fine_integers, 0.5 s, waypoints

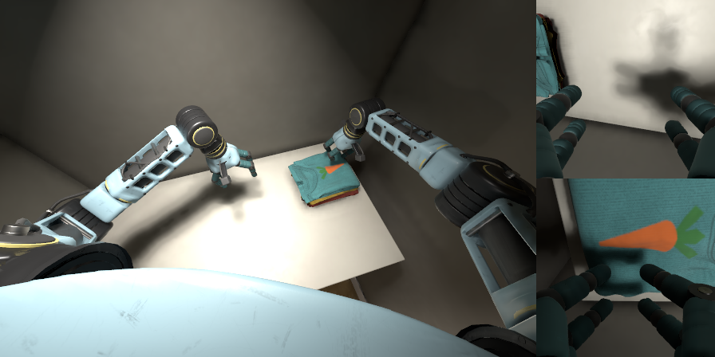R 612 -140 111, 15 8 -99, -48 88 0, 25, tips 19 -20 131, 19 20 131, -19 20 131, -19 -20 131. L 418 165 181, 11 -23 -97, -43 86 -26, 79, tips 19 48 132, 19 -47 132, -19 -47 132, -19 48 131. Base. Camera 120 13 717, 49 10 -87, 19 -98 0
61245,-13956,11054,-7387,28797,619,2464,1870,-2043,13092,1857,2041,13147,-1857,1977,13085,-1857,-2037,13062,41766,16528,18107,-7026,29756,-3915,7908,1853,4783,13165,1857,-4745,13171,-1857,-4750,13158,-1857,4756,13130,0,0,0

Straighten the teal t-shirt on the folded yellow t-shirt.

62018,-13721,13132,-7396,28809,628,2414,1884,-2085,13133,1857,2037,13135,-1857,2012,13095,-1857,-2048,13056,41776,16538,18095,-7026,29754,-3909,7915,1853,4807,13162,1857,-4785,13167,-1857,-4789,13154,-1857,4795,13126,-3,1,-1
